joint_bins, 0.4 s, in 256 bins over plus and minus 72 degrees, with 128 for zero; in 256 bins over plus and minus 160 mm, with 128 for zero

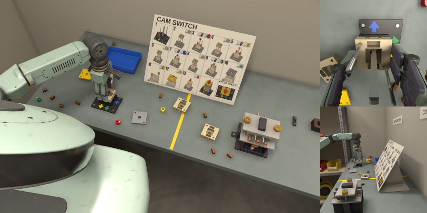R joints -69 105 83 112 73 90 56, 664 86 63, 0 0 -100, -99 16 0, 58. Torso joints 580. Base. Camera 24 -224 885, 59 7 -80, 16 -99 2

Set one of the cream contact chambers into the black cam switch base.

128 127 130 129 130 126 128 114 128 128 128 128
